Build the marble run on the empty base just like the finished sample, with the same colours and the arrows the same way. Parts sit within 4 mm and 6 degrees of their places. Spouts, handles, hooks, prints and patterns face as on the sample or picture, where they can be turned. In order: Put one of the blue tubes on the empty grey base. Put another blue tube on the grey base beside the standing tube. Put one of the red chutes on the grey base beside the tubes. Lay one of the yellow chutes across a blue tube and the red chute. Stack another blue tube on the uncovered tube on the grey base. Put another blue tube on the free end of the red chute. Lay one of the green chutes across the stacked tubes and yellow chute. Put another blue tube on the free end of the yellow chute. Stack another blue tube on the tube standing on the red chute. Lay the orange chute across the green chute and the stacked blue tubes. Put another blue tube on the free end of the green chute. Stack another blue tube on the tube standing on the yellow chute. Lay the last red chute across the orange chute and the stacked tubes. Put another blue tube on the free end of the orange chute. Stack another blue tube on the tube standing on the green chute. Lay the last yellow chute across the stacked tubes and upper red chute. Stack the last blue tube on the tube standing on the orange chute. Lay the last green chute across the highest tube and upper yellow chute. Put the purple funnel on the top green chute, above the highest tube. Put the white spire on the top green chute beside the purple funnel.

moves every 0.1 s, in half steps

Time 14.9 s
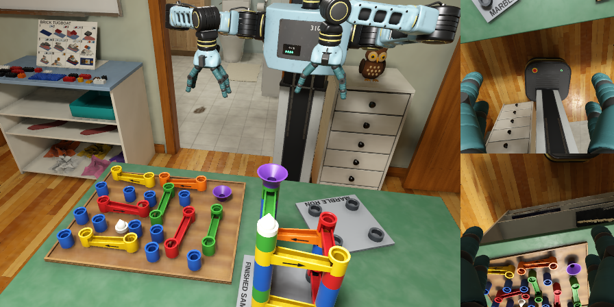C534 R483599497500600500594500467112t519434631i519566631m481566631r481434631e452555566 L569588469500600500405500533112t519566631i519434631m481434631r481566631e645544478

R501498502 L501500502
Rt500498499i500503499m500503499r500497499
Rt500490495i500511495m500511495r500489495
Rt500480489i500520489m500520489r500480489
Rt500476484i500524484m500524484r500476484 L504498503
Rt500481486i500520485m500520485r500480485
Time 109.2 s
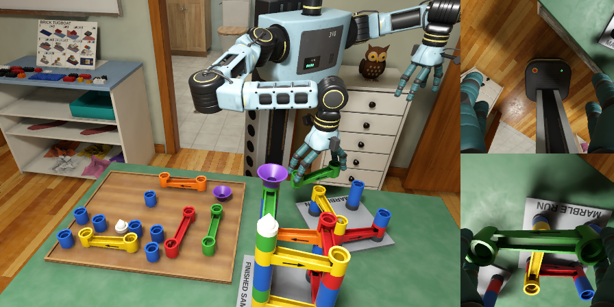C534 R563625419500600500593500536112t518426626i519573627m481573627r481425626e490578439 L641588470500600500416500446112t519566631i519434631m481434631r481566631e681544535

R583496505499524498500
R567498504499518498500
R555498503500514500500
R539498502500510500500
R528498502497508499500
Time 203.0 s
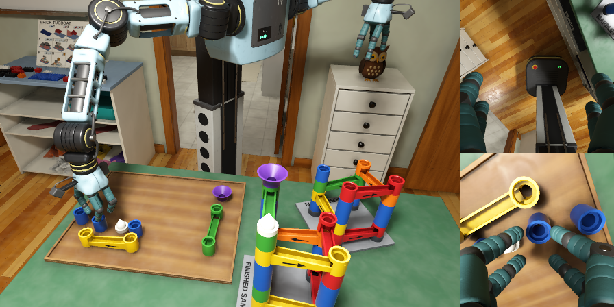C534 R415645400501600500419500559027t518478631i519521631m481521631r481479631e426540457 L610565495500600500437500422112t519566631i519434631m481434631r481566631e628521569

hold
hold
hold
hold
R499504503
R498510501
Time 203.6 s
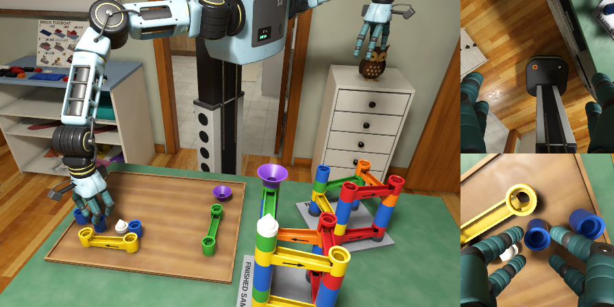C534 R414646399500600500420500560027t518478631i519521631m481521631r481479631e427541455 L610565495500600500437500422112t519566631i519434631m481434631r481566631e628521569

R498522501
R500530500497500499500
R499534503
R501532502t500506500i500494500m500494500r500506500
R499526503t500503500i500498500m500498500r500502500
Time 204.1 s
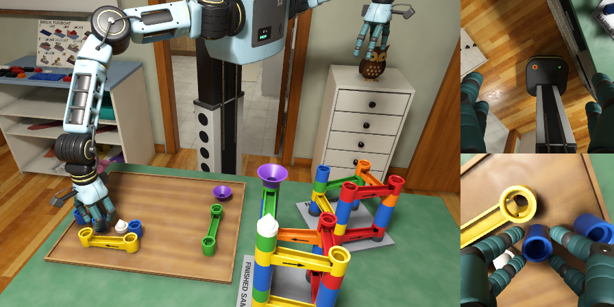C534 R414652399500600499420500560025t518479631i519521631m481520631r481479631e428544453 L610565495500600500437500422112t519566631i519434631m481434631r481566631e628521569

R499518503t500505498i500491497m500491497r500508497
Rt500505500i500495500m500495500r500505500
Rt500504500
Ri500498501m500498501r500499501
Rt500504501i500503501m500496501r500497501
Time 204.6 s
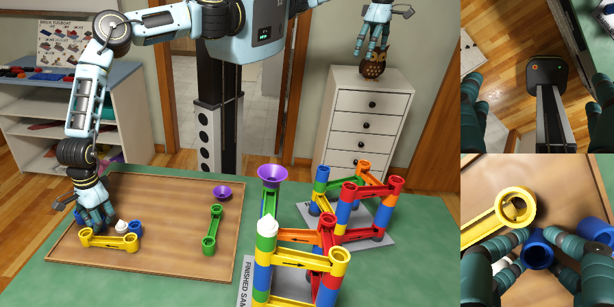C534 R414655399500600499420500560012t518486631i519514631m481514631r481485631e428546452 L610565495500600500437500422112t519566631i519434631m481434631r481566631e628521569

Rt500502500i500496499m500496499r500504499
Rt500506498i500489496m500490496r500512496
Rt500509495i500482492m500485492r500518493
Ri500485493
R501492502t500506497i500489495m500489495r500511495
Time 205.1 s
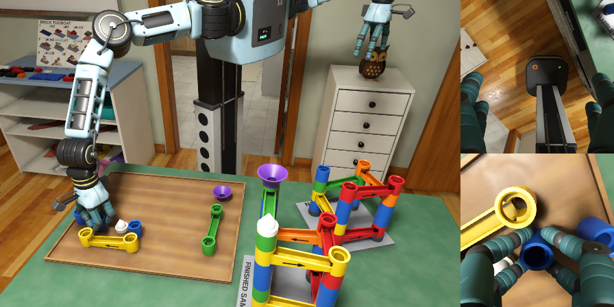C534 R414655399500600499420500560007t519489630i519511630m481510630r481487630e428546452 L610565495500600500437500422112t519566631i519434631m481434631r481566631e628521569

R502480504i500490496
R502460504
R505436504m500490496
R523416506e482450536
R552404509t499507497i500488495m500489495r500513495
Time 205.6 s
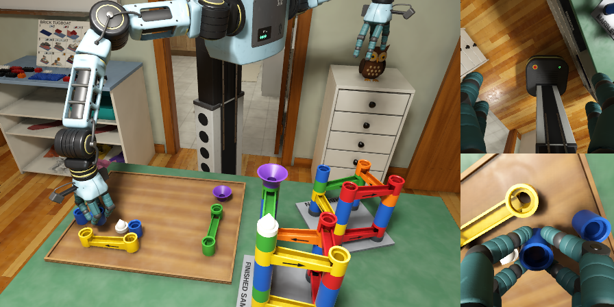C534 R415646399500600499420500560007t519488630i519511630m481510630r481487630e427540455 L610565495500600500437500422112t519566631i519434631m481434631r481566631e628521569

R583410514t499508496i500486494m500486493r500515493
R612428517500502500500t499510496i500485493m500485493r500517493
R632448520t500509496m500485492
R642462522502502499500e508466498
R644466523e508478494
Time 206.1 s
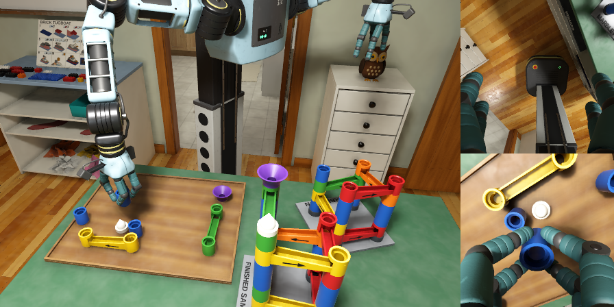C534 R436633402499600499421500561006t519489629i519511630m481510630r481488630e426528460 L610565495500600500437500422112t519566631i519434631m481434631r481566631e628521569

R644468523501502497500
R644468523
R647468524501502497500
R645470525502502499500
R644470523
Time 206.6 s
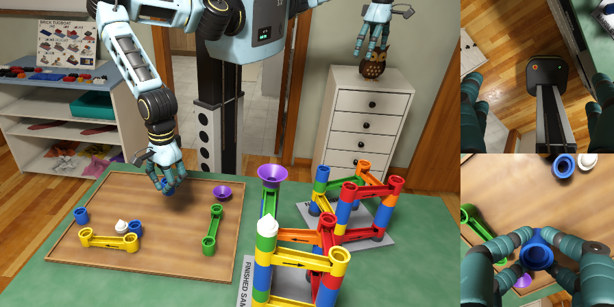C534 R465626406500600500421500562006t519489629i519511630m481510630r481488630e429526455 L610565495500600500437500422112t519566631i519434631m481434631r481566631e628521569

R643470521e520526452
R644468523499502498500
R644468523t499507498i500488495m500488495r500514494
R642468524499502498500t499506498i501489496m501490496r501512495
R643468521
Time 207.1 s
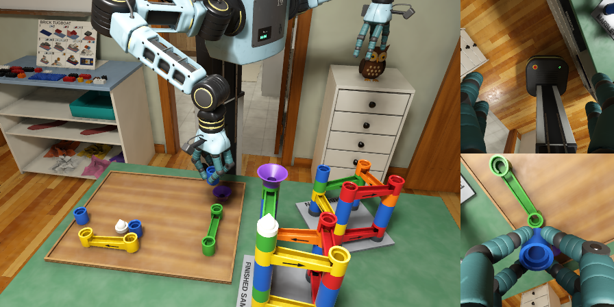C534 R494621410499600499422500563007t519489630i519511630m481510630r481488630e434532444 L610565495500600500437500422112t519566631i519434631m481434631r481566631e628521569

R643468521501502497500t499505498i501490496m501490496r501511496
R643468521i501490496
R644468523500504500500i501490496
R642468524
R642466524
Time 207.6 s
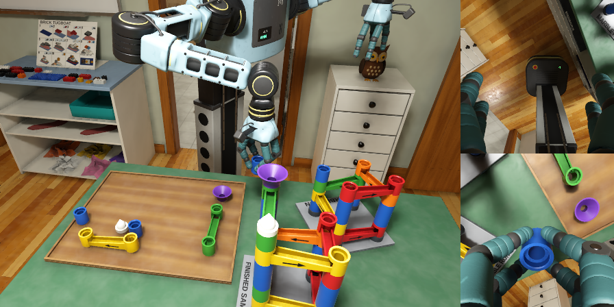C534 R523615413499600500423499564007t519488630i519512630m481511630r481487630e450543429 L610565495500600500437500422112t519566631i519434631m481434631r481566631e628521569

R642468524499502498500
R644468523e627540451
R644470523499502498500e635534460
R644474523499502498500t500507497i501488495m501488494r501513494
R642480524t500508496i501486494m501486493r501515493
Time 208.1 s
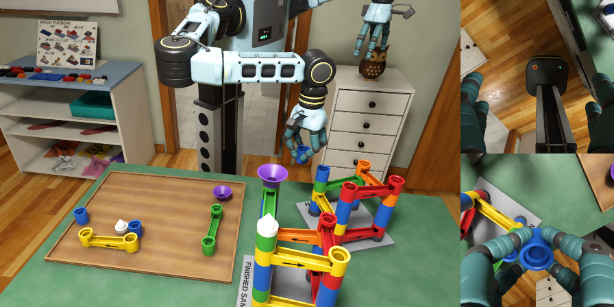C534 R552609417499600500424500565007t519488630i519512630m481511630r481487630e475552419 L610565495500600500437500422112t519566631i519434631m481434631r481566631e628521569

R640488523499502498500t500509496i501485493m501484492r501517492
R634492521m501485492r501517492
R625492521499502498500r501516492
R611494520i501485493m501485493
R596494516
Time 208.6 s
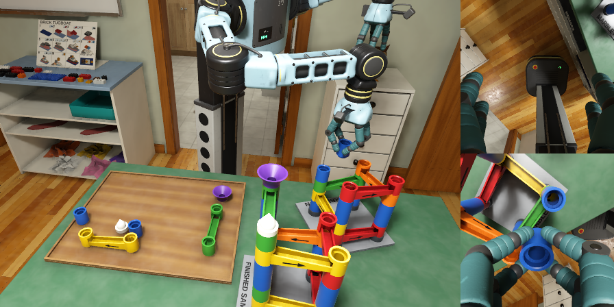C534 R578607421499600500425499566006t519489629i519511630m481510630r481488630e502555420 L610565495500600500437500422112t519566631i519434631m481434631r481566631e628521569

R581496513
R565496509
R551498508
R537498506
R522500504t499505498i501490496m501491496r501511496
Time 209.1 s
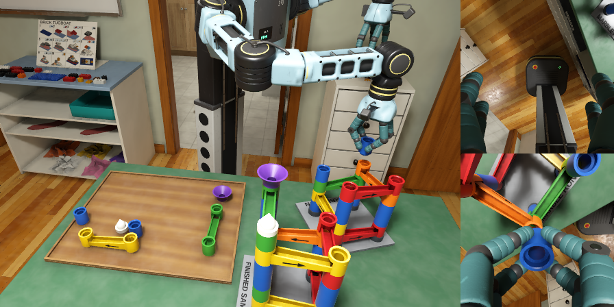C534 R592606423499600500425499566006t519489629i519511630m481510630r481488630e516555424 L610565496500600500437500422112t519566631i519434631m481434631r481566631e628521569

R511498503499502498500i501490496m501491496r501511496
Ri501490496m501490496r501511496
Ri501490496m501490496r501511495
hold
hold
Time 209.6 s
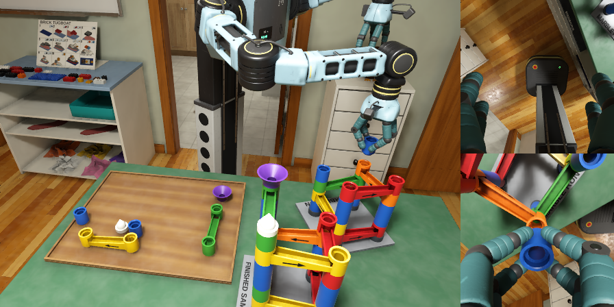C534 R594606423500600500425500567007t519489630i519511630m481511630r481488630e517555425 L610565496500600500437500422112t519566631i519434631m481434631r481566631e628521569

hold
hold
R496500500
hold
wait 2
R498506501
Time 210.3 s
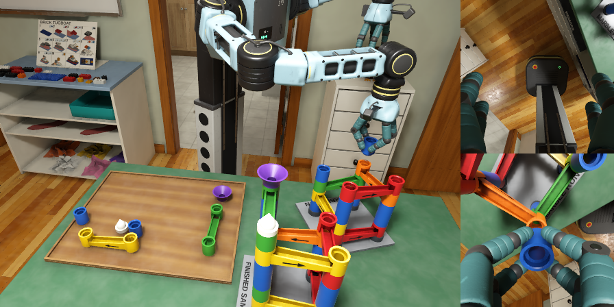C534 R593606423500600500425500567007t519489630i519511630m481511630r481488630e517555424 L610565496500600500437500422112t519566631i519434631m481434631r481566631e628521569

R498514501
R498526501
R498534501
R498534501
R498530501
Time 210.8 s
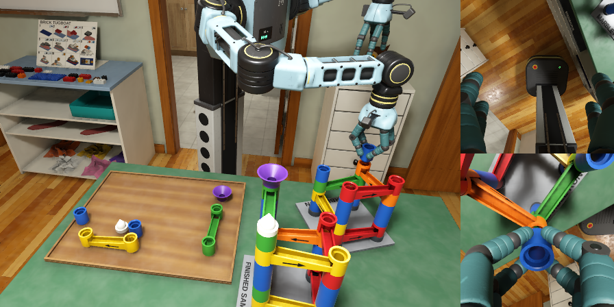C534 R594612423500600500426500567007t519489630i519511630m481511630r481488630e517557425 L610565495500600500437500422112t519566631i519434631m481434631r481566631e628521569

R498524501i501490496m501490495r501511495
R496522502i501490496m501490495r501511495
R496520502i501490496m501490495r501511495
R499520503i501490496m501490496r501511496
R498522501t499506498i501488495m501488495r501513495
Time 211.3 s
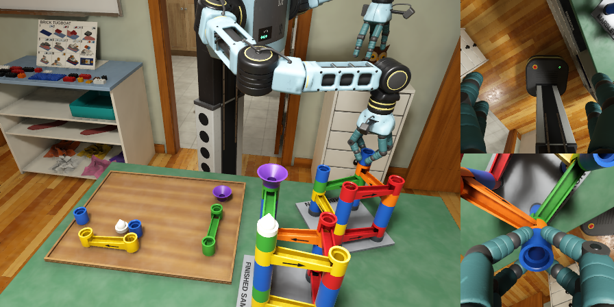C534 R593616423500600500426500567007t519488630i519511630m481510630r481487630e517558425 L610565496500600500437500422112t519566631i519434631m481434631r481566631e628521569

R498522501t499508497i501487494m501486494r501515494
R497520499t499509496i501485493m501485493r501517492
R497518499i501485493m501485493r501517492
R497512499t500509497i500484493r500517493
R497504499
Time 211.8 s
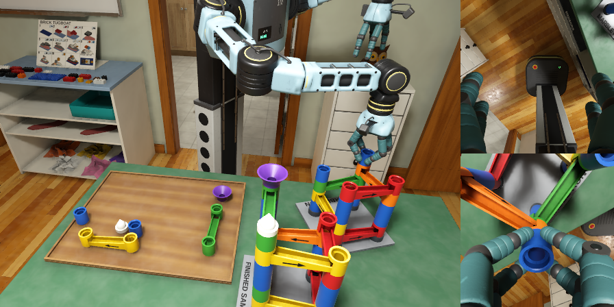C534 R594616423501600500426501567006t519489629i519511630m481510629r481488630e517559425 L610565496500600500437500422112t519566631i519434631m481434631r481566631e628521569

hold
R497504499
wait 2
Rt500504498i500492497m500492497r500508497
R497502499t500500499i500500499m500500499r500500499
Rt500498500i500502500m500502500r500498500
R497500499t500496500i500504500m500504500r500496500
Rt500489501i500511501m500511501r500489501
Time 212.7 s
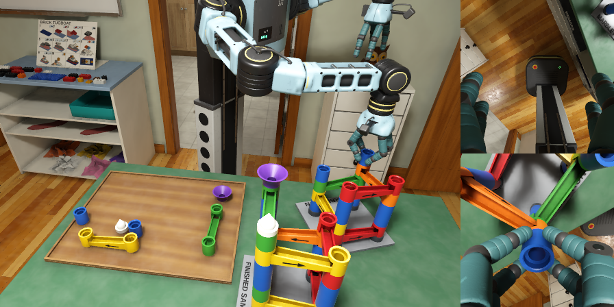C534 R594616423500600500425500567011t519487629i519514630m481513630r481485630e517559425 L610565496500600500437500422112t519566631i519434631m481434631r481566631e628521569

R498494501t499486501i500514501m500514501r500486501
R496484502t499490501i500511501m500514501r500491501
R496470502i500505501m500507501
R492446502i500501500m500502500
R482430500500502500500t500504500i500496500m500496500r500504500
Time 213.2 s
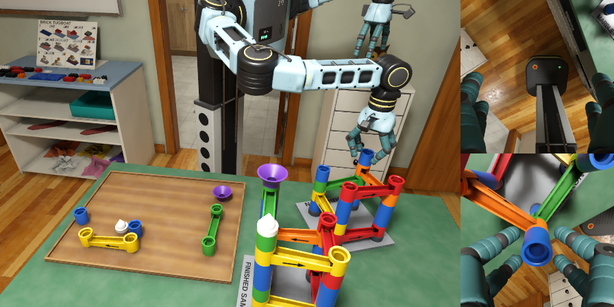C534 R593612423500600500425500567035t518474631i519526631m481527631r481474631e516557425 L610565496500600500437500422112t519566631i519434631m481434631r481566631e628521569

R447434498500508500500t500506499i500489497m500489497r500511497
R407452494500514500500t500503500i500497500m500496500r500503500
R374480490500520500500t500507498i500487496m500488497r500512496
R357504488501522502500t500515495i500477491m500477492r500523491
R352520488501522502500t500499501i500503501m500502501r500497501
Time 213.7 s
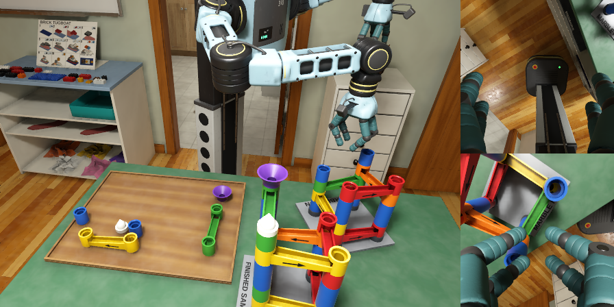C534 R576604421501600499432501573012t518484629i519512628m481513628r481488628e499555419 L610565496500600500437500422112t519566631i519434631m481434631r481566631e628521569

R351528489501522502500
R353532490503522501500
R351532491503524501500
R351534491502524504500
R351534491501524502500
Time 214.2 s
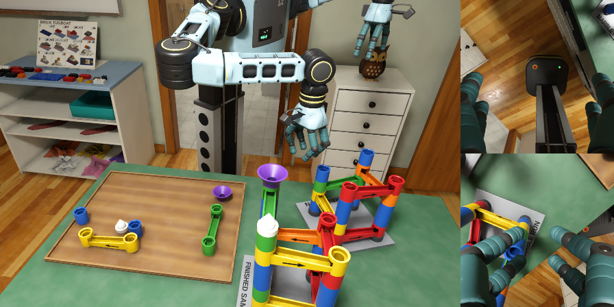C534 R547610418501600500444501583026t518479631i519521631m481521631r481479631e470552420 L610565495500600500437500422112t519566631i519434631m481434631r481566631e628521569

R353534490501522502500
R353532490501522502500
R354532492501522502500
R354532492501522502500
R354530492501522502500
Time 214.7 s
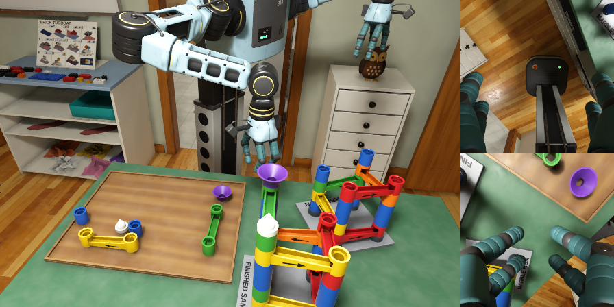C534 R518617416501600500458501591027t518479631i519521631m481521631r481479631e446540432 L610565495500600500437500422112t519566631i519434631m481434631r481566631e628521569

R355530489501524502500e428440575
R355530489501524502500e438446577
R356532491501524502500e448452574
R354532492500522500500
R356530491498522501500
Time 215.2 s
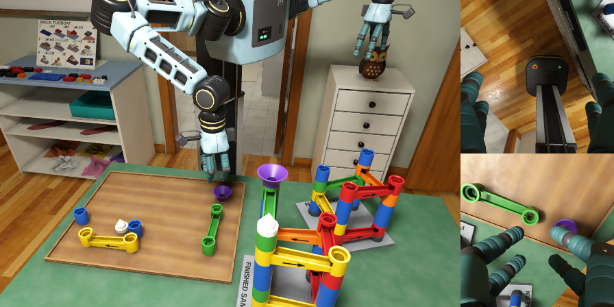C534 R489624413501600501473500596027t518479631i519521631m481521631r481478631e433529447 L610565495500600500437500422112t519566631i519434631m481434631r481566631e628521569

R353530490498522501500
R355530489499522503500
R355530489499524503500e482484543
R355532489499524503500
R354532492500522500500
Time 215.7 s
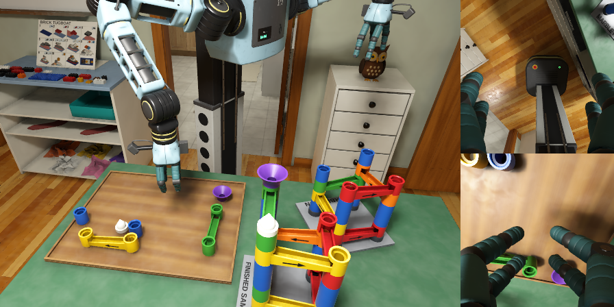C534 R460630410501600500489500599027t518479631i519521631m481521631r481478631e428524457 L610565495500600500437500422112t519566631i519434631m481434631r481566631e628521569

R353532490500522500500
R354530492498522501500
R355530489499522503500e487530514
R358530490499522503500
R360530491499522503500
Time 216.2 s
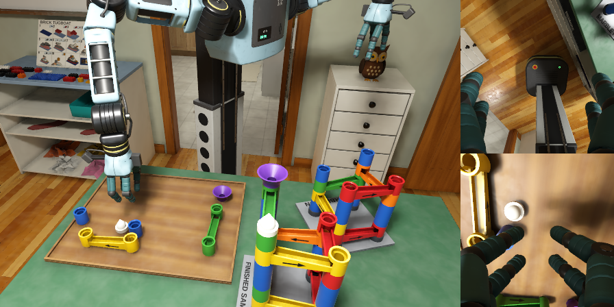C534 R431637408501600500504500600027t518479631i519521631m481521631r481478631e426527461 L610565495500600500437500422112t519566631i519434631m481434631r481566631e628521569

R370528492499520503500
R381526491499520503500
R397522492498516501500
R411520494498514501500
R428520496498512501500
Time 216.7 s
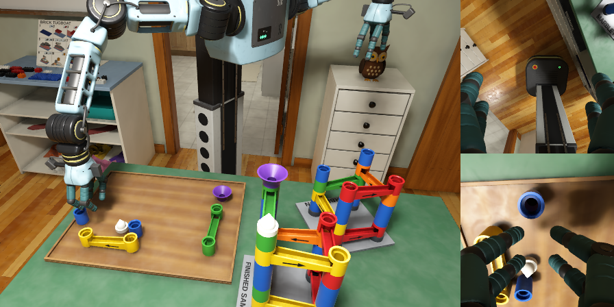C534 R407643406501600500517500599027t518479631i519521631m481521631r481478631e425537460 L610565495500600500437500422112t519566631i519434631m481434631r481566631e628521569

R444520495
R459518499501506502500
R472514498501504502500
hold
R492502502
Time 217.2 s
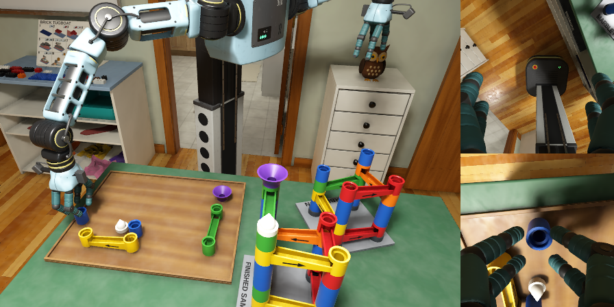C534 R399646405501600500521500598027t518479631i519521631m481521631r481478631e425543458 L610565495500600500437500422112t519566631i519434631m481434631r481566631e628521569

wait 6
R502498504
hold
hold
hold
R500504504
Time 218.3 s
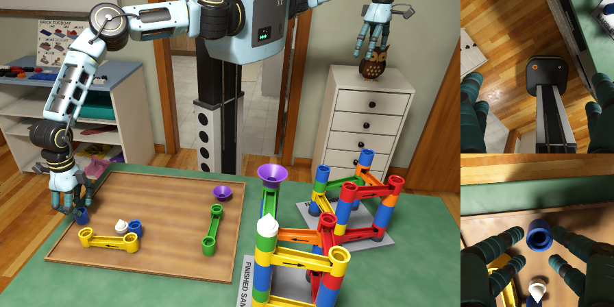C534 R399646405500600500522500598027t518479631i519521631m481521631r481478631e425543458 L610565495500600500437500422112t519566631i519434631m481434631r481566631e628521569

R500510504
R501522506498500501500
R501530506
R501532506e503528496
R500530504t500506500i500494500m500495500r500505500
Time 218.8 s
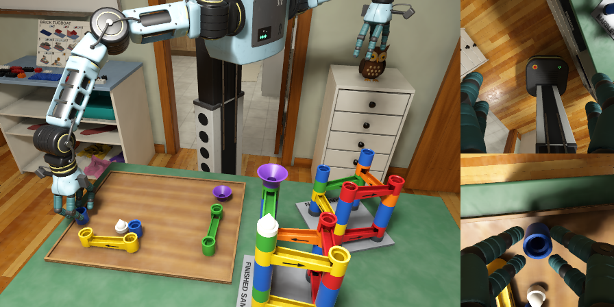C534 R399651406500600500521500598027t518479631i519521631m481521631r481478631e426546457 L610565495500600500437500422112t519566631i519434631m481434631r481566631e628521569

R499524503t500503500i500498500m500498500r500502500
R499516503t500505499i500492498m500492498r500508498
R499508503t500505500i500495500m500496500r500504500
hold
R501500502t500499500i500497501m500500501r500502501
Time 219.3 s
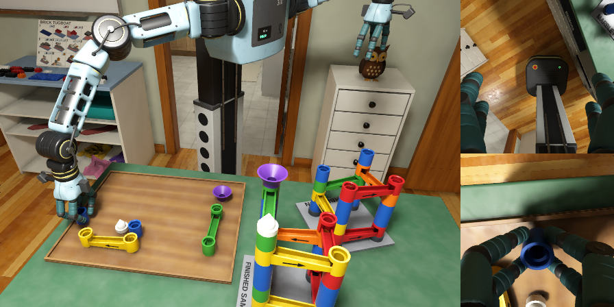C534 R399654406500600500522500598013t518486631i519515631m481515630r481485630e426549457 L610565495500600500437500422112t519566631i519434631m481434631r481566631e628521569

Rt500497500i500496501m500502501r500503501
Rr500504500
Rt500501500i500499500m500499500r500501500
Rt500506498i500492496m500491497r500507497
Rt500511496i500485492m500484493r500514493
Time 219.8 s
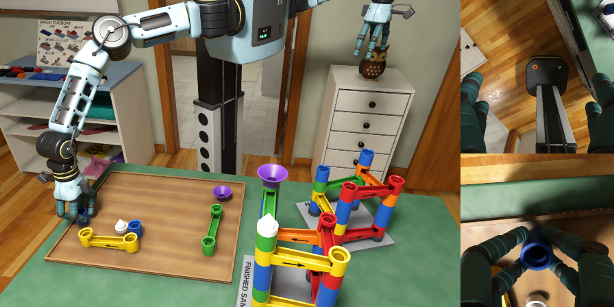C534 R399655406500600500522500598011t518485631i519512631m481515631r481487631e426549457 L610565495500600500437500422112t519566631i519434631m481434631r481566631e628521569

Rt500512495i500482490m500481491r500518491
R500492504i500484492m500483493
R502482504m500484493
R506462504
R512440505
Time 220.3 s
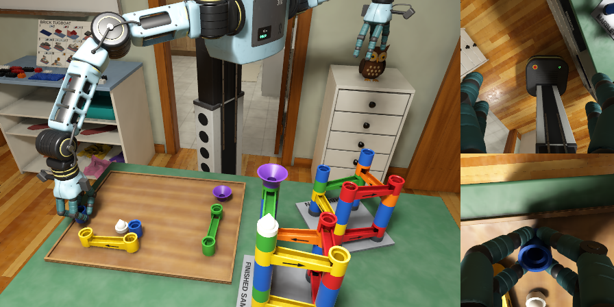C534 R399652406500600500522500598002t519489629i519507629m481510629r481489630e426547457 L610565495500600500437500422112t519566631i519434631m481434631r481566631e628521569

R528420506
R552404505e490416530
R580408506500502500500e497410533
R607426508
R628448509
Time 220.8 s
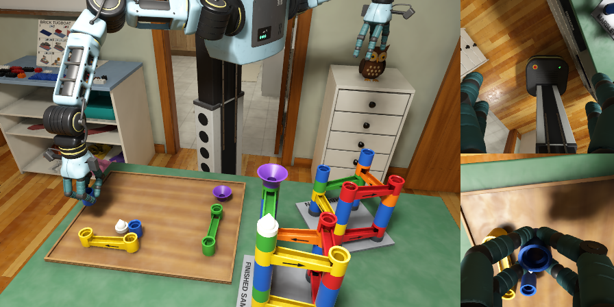C534 R410636406499600499522501597002t519489629i519507629m481510629r481489630e425530462 L610565495500600500437500422112t519566631i519434631m481434631r481566631e628521569

R638464510501502497500
R643470512e516454492
R644472514501502497500e517462489
R644472514501502497500e517470485
R646472513e518476477
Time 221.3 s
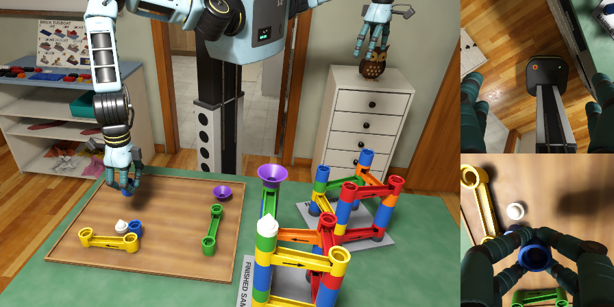C534 R438630408499600500523501597002t519489629i519507629m481510629r481489630e428520461 L610565495500600500437500422112t519566631i519434631m481434631r481566631e628521569

R646472513501504497500e518484473
R646474513e516494469
R643474512
R641472513499502498500
R641472513
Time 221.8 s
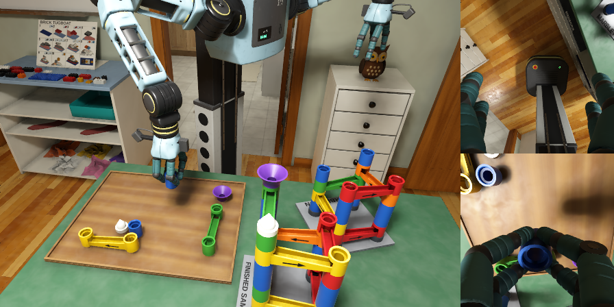C534 R467625410499600500525500597002t519489629i519507629m481510629r481489630e432518455 L610565495500600500437500422112t519566631i519434631m481434631r481566631e628521569

R643472512499502498500
R643472512
R641472513499502498500
R641472513
R641472513499504498500
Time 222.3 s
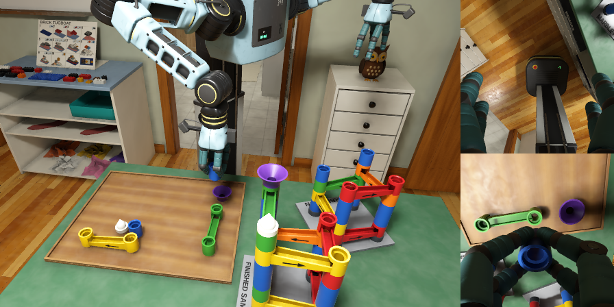C534 R495619412499600500526500596002t519489629i519507629m481510629r481489630e437526443 L610565495500600500437500422112t519566631i519434631m481434631r481566631e628521569

R643472512
R641472513
R642472510
R641472513501502497500
R641470511
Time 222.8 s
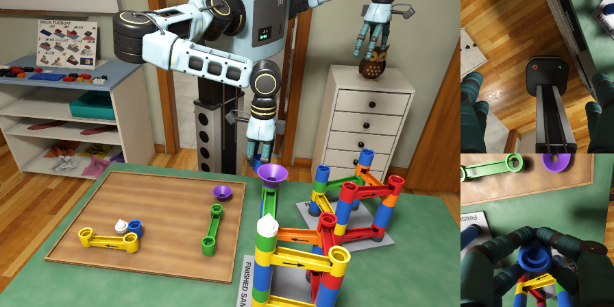C534 R524614414500600500528500596002t519489629i519507629m481510629r481489630e451543428 L610565495500600500437500422112t519566631i519434631m481434631r481566631e628521569

R637472513499504498500e616578450
R632472511
R621474512
R607478512
R593482511
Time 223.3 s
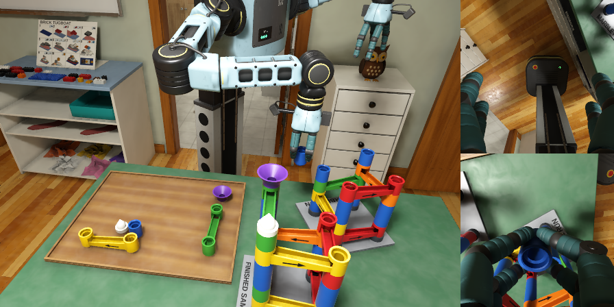C534 R550609415500600500530500596002t519489629i519507629m481510629r481489630e473557420 L610565495500600500437500422112t519566631i519434631m481434631r481566631e628521569

R578484507500502500500
R564486506
R548490507
R534492505
R522496504
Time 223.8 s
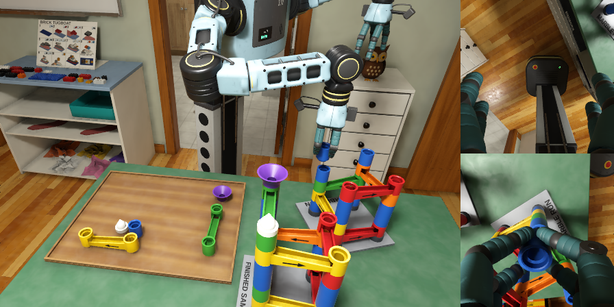C534 R563607416499600500530500595002t519489629i519507629m481510629r481489630e487560419 L610565495500600500437500422112t519566631i519434631m481434631r481566631e628521569

R511496503499500498500
hold
hold
hold
R499504503497500499500
R499512503496500497500
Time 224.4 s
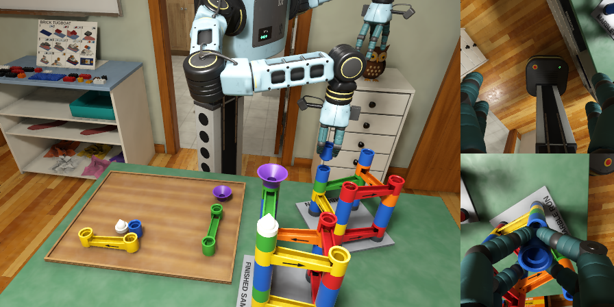C534 R564607416500600500530500595002t519489629i519507629m481510629r481489630e488560419 L610565495500600500437500422112t519566631i519434631m481434631r481566631e628521569

R499522503494500496500
R499530503493500495500
R500532504
R499530503
R499524503
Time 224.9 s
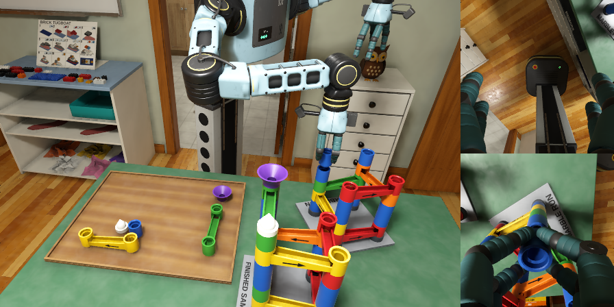C534 R564612417502600496530503595002t519489629i519507629m481510629r481489630e487562420 L610565495500600500437500422112t519566631i519434631m481434631r481566631e628521569

R499522503
R499518503
R499516503
R499516503
R498520501
